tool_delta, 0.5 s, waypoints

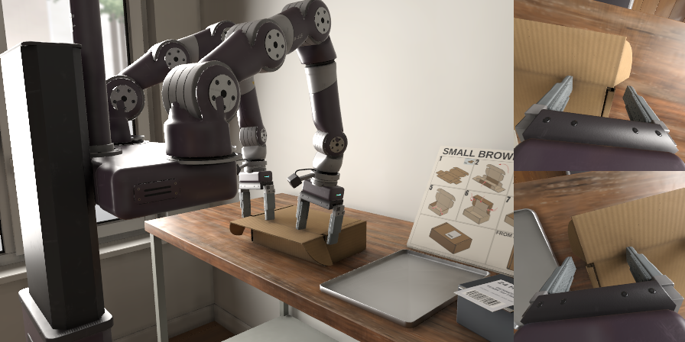R 136 324 1027, -14 99 6, -63 -13 77, 94. L -7 324 1200, 3 99 -14, -64 13 75, 94. Base. Camera 411, 0 16 99, 100 3 0

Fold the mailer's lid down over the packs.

R500500503501500500501 L507499501499500496500
